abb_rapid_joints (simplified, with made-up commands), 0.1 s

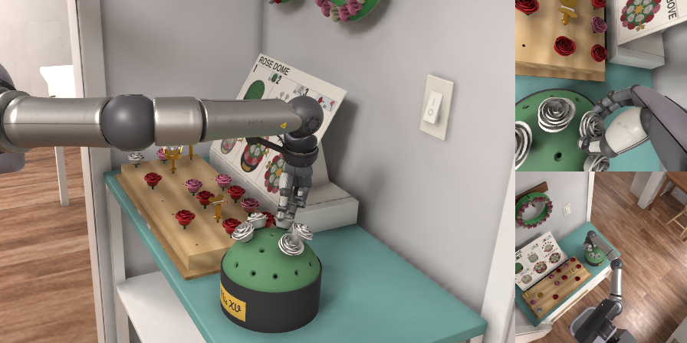R joints 105 52 66 55 -66 -81 -44, 537 -369 996, -37 -28 -88, 61 64 -47, 35, tips 13 12 105, 20 59 105, 6 61 105, -8 36 47. Torso joints 800. Base. Camera 35 -1230 1503, 42 82 -39, 89 -45 3
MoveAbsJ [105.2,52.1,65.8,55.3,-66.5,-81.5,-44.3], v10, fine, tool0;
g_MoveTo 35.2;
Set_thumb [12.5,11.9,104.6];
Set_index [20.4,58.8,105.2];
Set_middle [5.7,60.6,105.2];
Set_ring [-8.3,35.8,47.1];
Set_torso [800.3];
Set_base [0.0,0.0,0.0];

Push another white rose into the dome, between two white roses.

MoveAbsJ [105.0,52.2,65.8,55.2,-66.5,-81.3,-44.4], v20, fine, tool0;
g_MoveTo 38.2;
Set_thumb [12.5,9.9,104.6];
Set_index [20.4,60.8,105.2];
Set_middle [5.7,62.6,105.3];
Set_ring [-8.2,35.4,47.4];
